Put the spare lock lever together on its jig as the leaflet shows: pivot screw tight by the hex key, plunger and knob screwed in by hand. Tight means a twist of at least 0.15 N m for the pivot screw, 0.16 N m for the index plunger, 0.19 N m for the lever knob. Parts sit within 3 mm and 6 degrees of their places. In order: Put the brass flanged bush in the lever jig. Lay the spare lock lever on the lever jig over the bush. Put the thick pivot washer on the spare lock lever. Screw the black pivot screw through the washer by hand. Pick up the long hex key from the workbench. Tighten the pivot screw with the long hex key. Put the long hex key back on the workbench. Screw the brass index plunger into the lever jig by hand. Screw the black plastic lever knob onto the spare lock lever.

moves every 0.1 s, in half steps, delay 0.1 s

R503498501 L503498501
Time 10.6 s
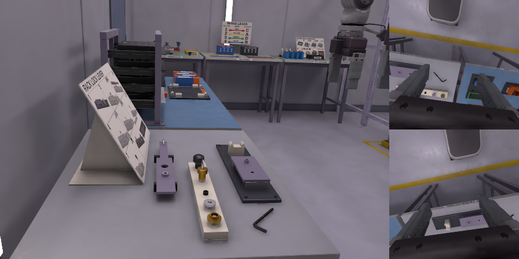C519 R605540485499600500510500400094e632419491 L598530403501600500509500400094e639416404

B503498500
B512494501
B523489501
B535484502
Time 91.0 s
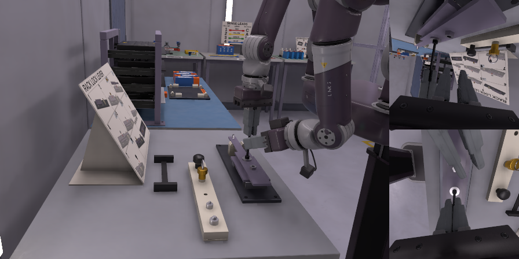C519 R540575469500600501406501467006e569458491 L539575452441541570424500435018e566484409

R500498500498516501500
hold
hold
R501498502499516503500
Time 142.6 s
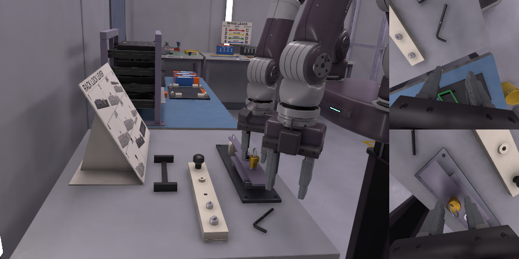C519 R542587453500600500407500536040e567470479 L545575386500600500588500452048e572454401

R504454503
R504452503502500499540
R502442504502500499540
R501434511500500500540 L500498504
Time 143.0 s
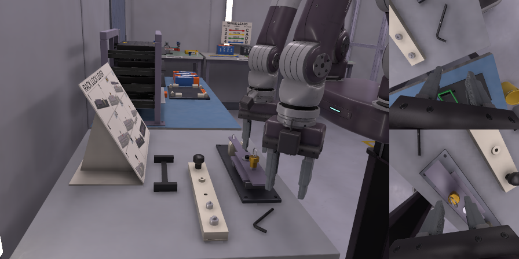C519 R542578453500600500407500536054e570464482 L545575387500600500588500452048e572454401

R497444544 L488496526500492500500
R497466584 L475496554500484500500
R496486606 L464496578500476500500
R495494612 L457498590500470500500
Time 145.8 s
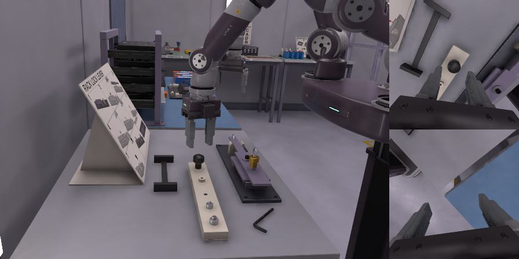C519 R537567577500600500407500536094e571456548 L507584466500600500589500545048e551475449

hold
R503498496 L503498496
hold
hold
hold
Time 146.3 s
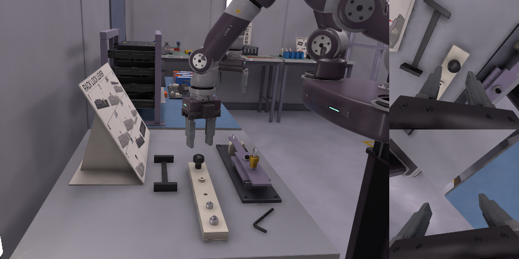C519 R537567576500600500407500536094e571456548 L507584465501600500589500545048e551475449

hold
L504522498
L504546498
L502554499
L500546500
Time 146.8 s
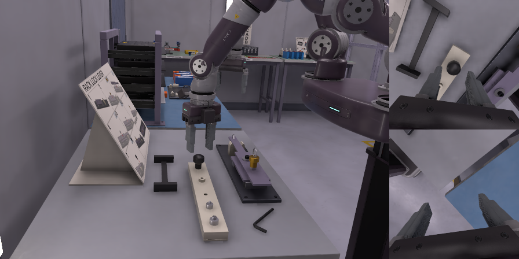C519 R537567576500600500407500536094e571456548 L508589465501600500589499545048e550478450

L502532499
L504518498
L504508498
hold
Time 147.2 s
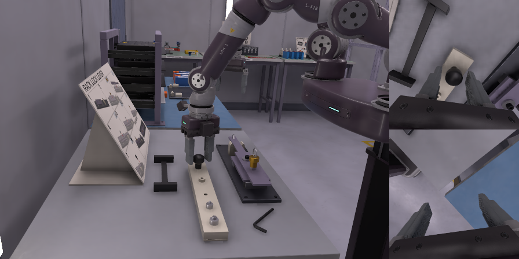C519 R537567576500600500407500536094e571456548 L508596466501600500589499545048e547484451

L502500499
L502500499501500502460
L502498499501500502460
L502498499500500500469
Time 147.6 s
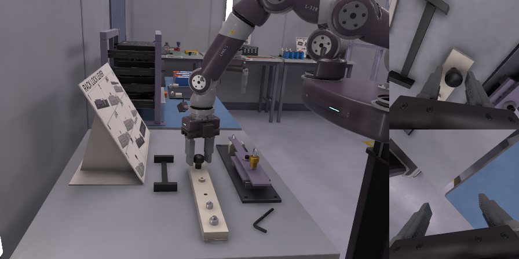C519 R537567576500600500407500536094e571456548 L508597466500600500589500545031e547484451

hold
hold
hold
L503486496
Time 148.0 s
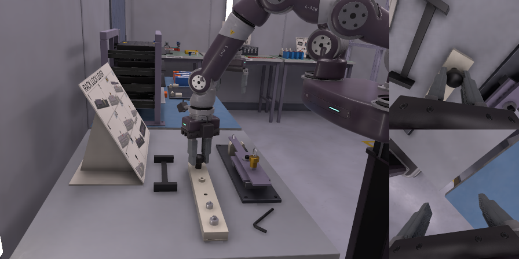C519 R537567576500600500407500536094e571456548 L507597466500600500589500545030e547484451

L504476498
L504472498
L502470499
L504454505
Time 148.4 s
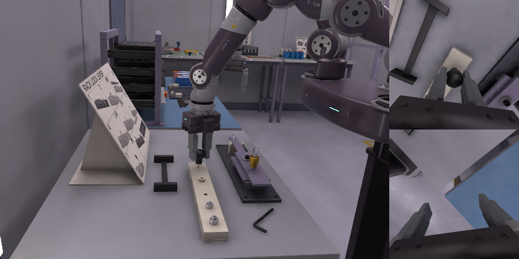C519 R537567576500600500407500536094e571456548 L508593466500600500589500545030e548482450

L511438513
L521430530
L534434546
L545456565
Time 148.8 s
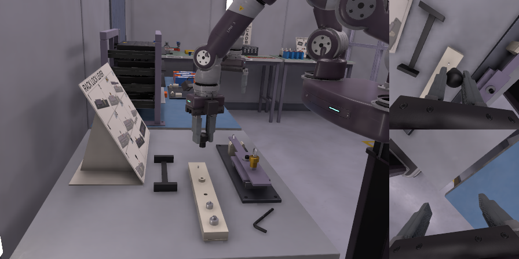C519 R537567576500600500407500536094e571456548 L510580470500600500589500545030e553473451

L552480579
L555494585
L557496584
L557496584
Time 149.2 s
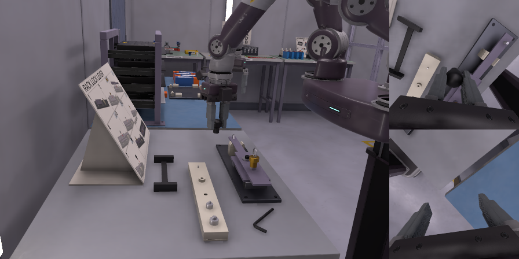C519 R537567577500600500407500536094e571456548 L521576486500600499589500545030e561468459

L557496585
L557500584
L555506580
L542518564
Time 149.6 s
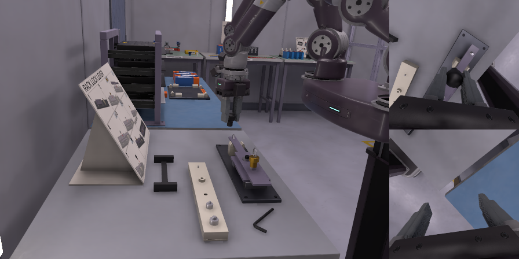C519 R537567576500600500407500536094e571456548 L533576504500600499589500545030e568469469

L531528545
L515520522
R501496497 L507506505
hold
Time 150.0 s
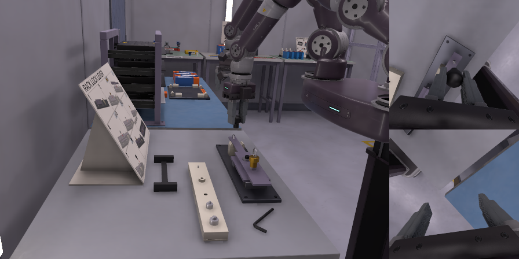C519 R537567577500600500407500536094e571456548 L538581512500600500589500545030e571473476

hold
L498518505
L492536511
L493534508
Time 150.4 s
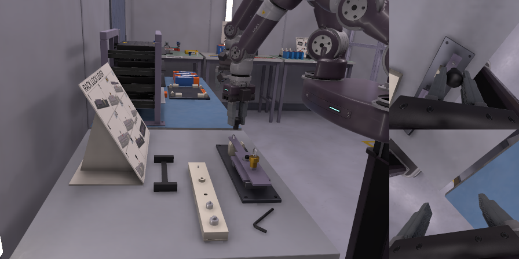C519 R537566576500600500407500536094e571456548 L538583513500600500589500545030e570474477

L499518503
L502510499
L503506496
L503504496
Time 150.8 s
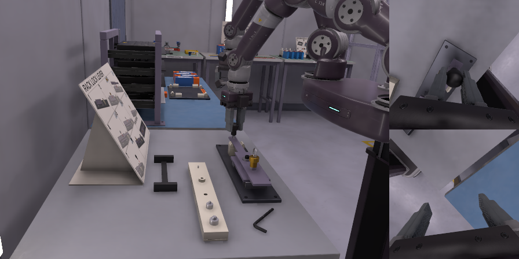C519 R537566576500600500407500536094e571456548 L537588514500600500589500545030e569479479

hold
hold
hold
L502504499
L502510499500508500500
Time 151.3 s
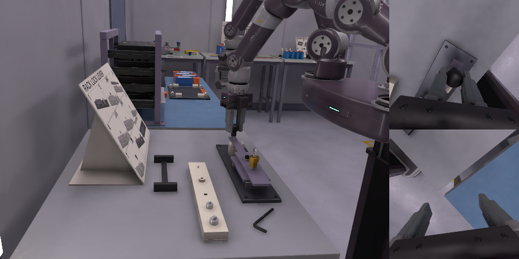C519 R537566577500600500407500536094e571456548 L537588514500600500589500545030e568479479

L502510499500546500500
L500502500501586502500
L500502500501608502500
L500502500500612500500
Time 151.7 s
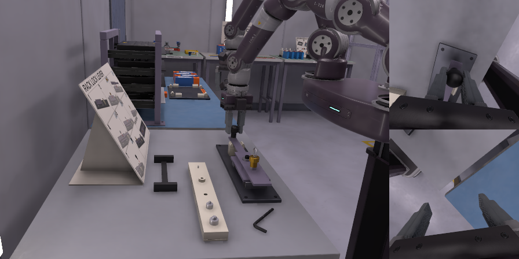C519 R537566576500600500407500536094e571456548 L537590514500600500599500515030e568481479

L500502500500614500500
L502500499501614502500
L502500499501612502500
L502500499500612500500
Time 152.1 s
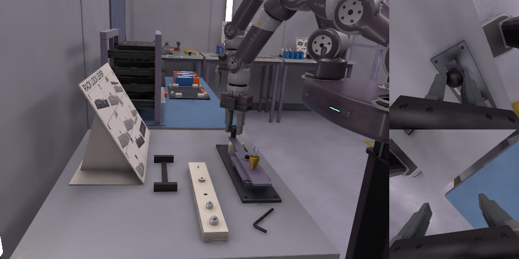C519 R537566576500600500407500536094e571456548 L537590514500600500571500429030e568481479

L502500499500612500500
L502500499501612502500
L502500499501612502500
L502500499500612500500
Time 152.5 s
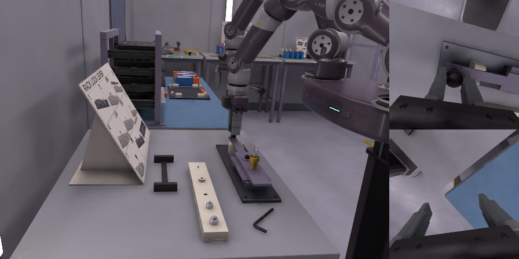C519 R537566576500600500407500536094e571456548 L537590514500600500507500400030e568481479

L502500499500612500500
L502500499500612500500
L502500499500612500500
L502500499501612502500
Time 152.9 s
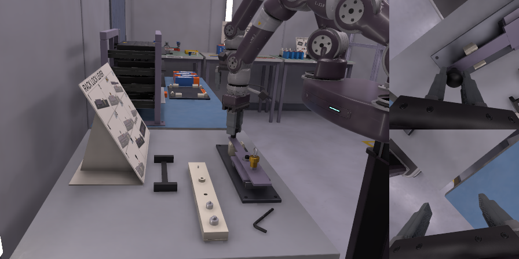C519 R537566576500600500407500536094e571456548 L537590514500600500432500427030e568481479

L502500499501612502500
L502500499498612501500
L502500499498612501500
L502500499501612502500
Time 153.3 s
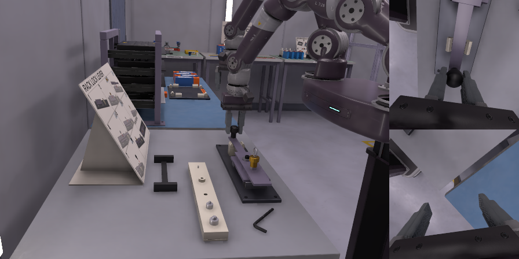C519 R537566576500600500407500536094e571456548 L537590514500600500400500501030e568481479

L502500499501612502500
L502500499501612502500
L502500499501612502500
L502500499500612500500
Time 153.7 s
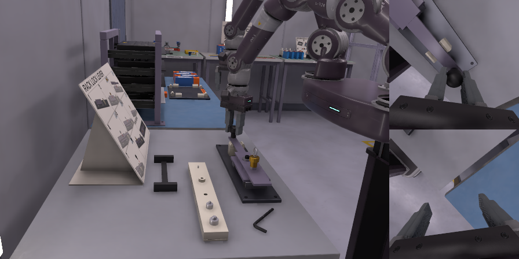C519 R537566576500600500407500536094e571456548 L537590514500600500433500574030e568481479

L502500499500612500500
L502500499501612502500
L502500499501612502500
L502498499501604502500
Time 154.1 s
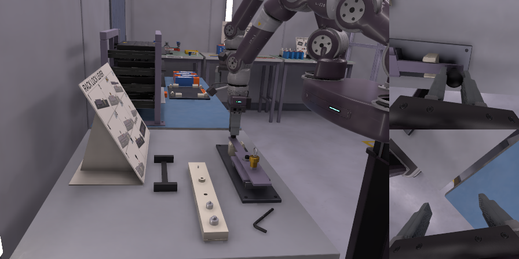C519 R537566576500600500407500536094e571456548 L537590514500600500509500600030e568481479

L502498499500566500500
L502498499500524500500
hold
hold
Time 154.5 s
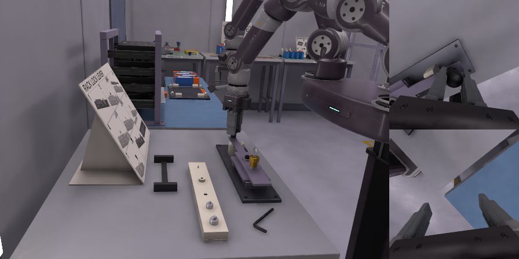C519 R537566576500600500407500536094e571456548 L537590514500600500555500583030e568481479

L502498499500500500514
hold
L503500496
L503500496
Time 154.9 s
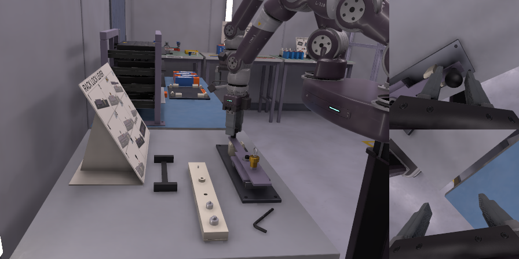C519 R537566577500600500407500536094e571456548 L537590514500600500555500583044e568481479

L503498496500476500500
L502498499500436500500
L502498499501406502500
L502498499501396502500
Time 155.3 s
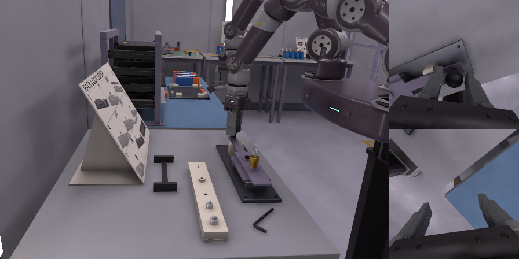C519 R537566576500600500407500536094e571456548 L537590514500600500537500593044e568481479

L504498498500394500500
L502498499502394499500
L501498497502394499500
L501496497500396500500
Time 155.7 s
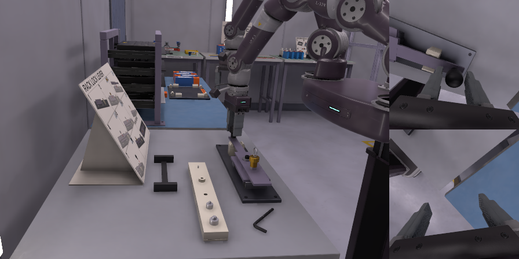C519 R537566577500600500407500536094e571456548 L537590514500600500461500592044e568481479

L502498499500396500500
L503498501500394500500
L504498498500394500500
L504498498500394500500
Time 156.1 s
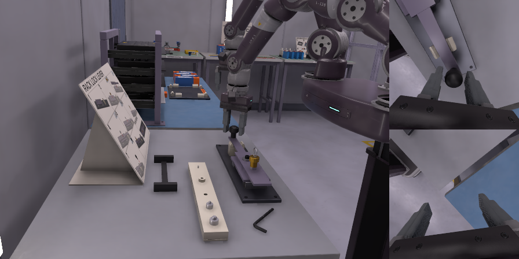C519 R537566576500600500407500536094e571456548 L537590514500600500408500539044e568481479

L503498496500394500500
L501498497500396500500
L502498499502396499500
L502498499502394499500
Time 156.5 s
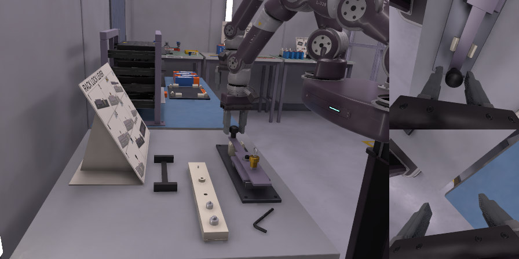C519 R537566576500600500407500536094e571456548 L537590514500600500411500454044e568481479

L502498499500394500500
L504498498500394500500
L504498498500396500500
L501498497502396499500
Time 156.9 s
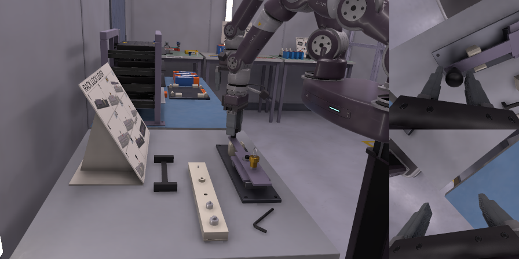C519 R537566576500600500407500536094e571456548 L537590514500600500460500408044e569481479

L501498497502394499500
L504498498500394500500
L504498498500394500500
L502498499501396502500
